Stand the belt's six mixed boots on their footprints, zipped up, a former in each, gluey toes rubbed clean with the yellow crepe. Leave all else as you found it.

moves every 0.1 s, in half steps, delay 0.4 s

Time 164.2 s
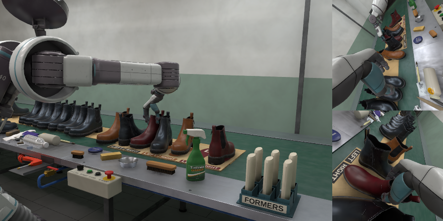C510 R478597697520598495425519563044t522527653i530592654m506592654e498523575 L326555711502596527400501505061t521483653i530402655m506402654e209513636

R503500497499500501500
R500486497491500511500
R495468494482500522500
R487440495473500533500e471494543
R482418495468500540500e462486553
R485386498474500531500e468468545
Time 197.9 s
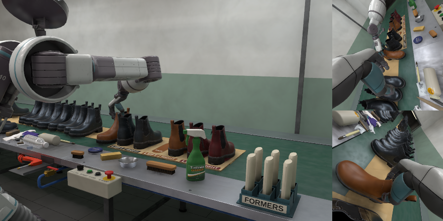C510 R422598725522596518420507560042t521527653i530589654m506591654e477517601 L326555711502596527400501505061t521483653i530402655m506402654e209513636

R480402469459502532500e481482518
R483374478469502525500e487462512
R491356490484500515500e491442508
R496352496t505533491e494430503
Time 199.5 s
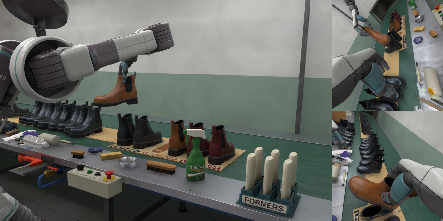C510 R433536703484598492475504597041t522527653i531588654m505590654e490477576 L327555711502596527400501505061t521483653i530402655m506402654e209513636

R558494460500568500500e493450457
R558498460499568501500e510488466
R558500460499570501500e511496474
R560498462500570500500e511504482
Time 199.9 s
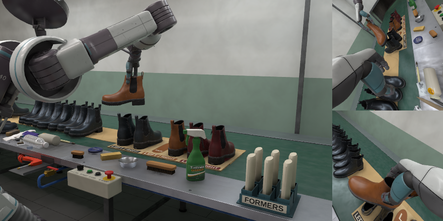C510 R445536695482598501524503597041t522527653i531588654m505590654e489458562 L326555711502596527400501505061t521483653i530402655m506402654e209513636

R557498462500570500500e502498490
R557500462499570499500e496492498
R557498462499570499500e500504506
R556498463499570499500e501508510
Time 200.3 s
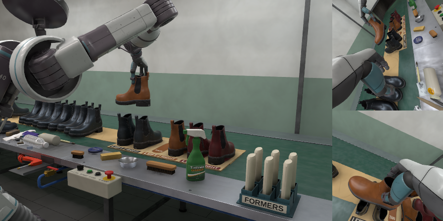C510 R458536687484598510567503574041t522527653i531588654m505590654e491456556 L327555711502596527400501505061t521483653i530402655m506402654e209512636

R557504462499570501500e492500515
R557500462499570501500e484488518
R557500462497570500500e483490520
R556504463499570499500e486498526
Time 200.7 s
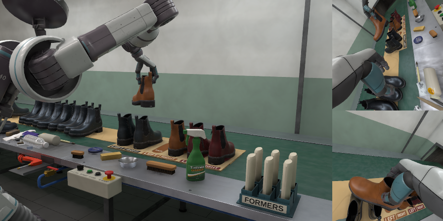C510 R470536679491598517594503533041t522527653i531588654m505590654e491457555 L326555711502596527400501505061t521483653i530402655m506402654e209513636

R556528463499570499500e491510532
R553560466497566500500e497526538
R539598475497550500500e505546541
R522622485499530499500e511560542
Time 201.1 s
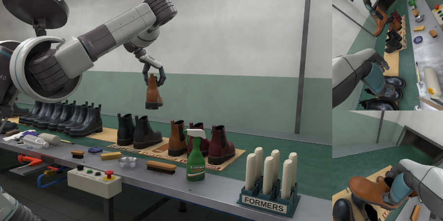C510 R482537671500598519599504484041t522527653i531588654m505590654e489455558 L326555711502596527400501505061t521483653i530402655m506402654e209513636

R507628493499514499500e512562537
R502614496e511556530
R497590497e509548524
R496570498t503533490i498479494m501490498e505534517
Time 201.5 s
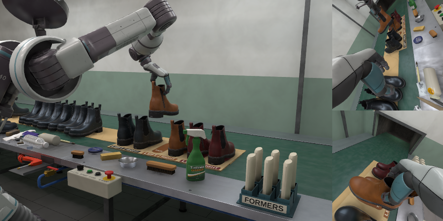C510 R491555666506598518587503450041t523527653i531588654m505590653e490464565 L327555711502596527400501505061t521483653i530402655m506402654e209513636

R497548500e502522511
R499530499
R500512497
hold
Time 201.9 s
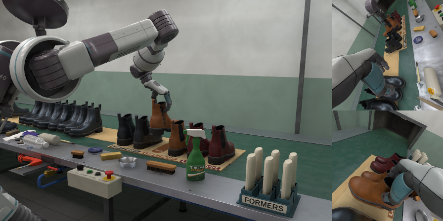C510 R491575665507598517585503448041t522527653i531588654m505590654e492474571 L327555711502596527400501505061t521483653i530402655m506402654e209513636

R500496500
hold
R500500500501500499500
R503522500507496493500e513524494
